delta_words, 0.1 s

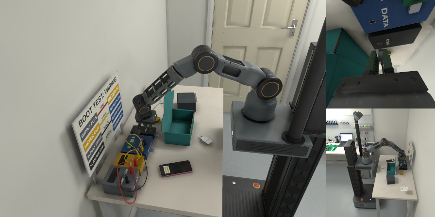R -106 769 989, 8 92 39, -98 -1 22, 15. Base. Camera 1682, -2 56 83, 100 4 0

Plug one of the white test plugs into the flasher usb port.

R right 1 down 10 near 3 tipaway 0 close 14 B500500500
